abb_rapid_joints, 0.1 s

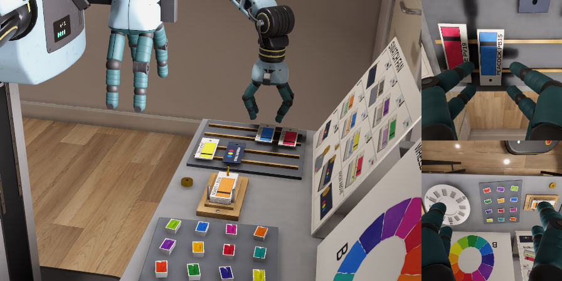R joints 137 79 -107 115 -69 112 129, 365 -347 320, 0 0 -100, 0 100 0, 112, tips 19 -66 131, 19 66 131, -19 66 131, -19 -66 131. L joints 97 36 -114 86 -82 71 -136, 526 185 65, 0 0 -100, -100 5 0, 44, tips 19 30 131, 19 -30 131, -19 -30 131, -19 30 131. Torso joints 637. Base. Camera 579 -1091 611, -13 89 -44, 99 16 3
T_ROB_R: MoveAbsJ [136.5,79.1,-106.8,115.0,-69.2,112.3,128.8], vmax, fine, tool0;
T_ROB_R: g_MoveTo 111.7;
T_ROB_R: Set_thumb [18.6,-65.9,131.2];
T_ROB_R: Set_index [18.6,65.7,131.2];
T_ROB_R: Set_middle [-18.6,65.7,131.2];
T_ROB_R: Set_ring [-18.6,-65.7,131.2];
T_ROB_L: MoveAbsJ [96.8,36.3,-113.8,85.5,-82.4,70.7,-135.8], vmax, fine, tool0;
T_ROB_L: g_MoveTo 43.6;
T_ROB_L: Set_thumb [18.6,30.0,130.7];
T_ROB_L: Set_index [18.6,-29.8,130.5];
T_ROB_L: Set_middle [-18.6,-30.1,131.0];
T_ROB_L: Set_ring [-18.6,29.9,131.1];
Set_torso [637.2];
Set_base [0.0,0.0,0.0];

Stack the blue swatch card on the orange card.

T_ROB_L: MoveAbsJ [95.9,37.0,-114.2,84.7,-82.9,69.8,-137.6], vmax, fine, tool0;
T_ROB_L: g_MoveTo 43.9;
T_ROB_L: Set_thumb [18.6,30.2,130.8];
T_ROB_L: Set_index [18.6,-30.1,130.6];
T_ROB_L: Set_middle [-18.6,-30.4,131.0];
T_ROB_L: Set_ring [-18.6,30.2,131.2];
Set_base [0.1,0.0,0.0];
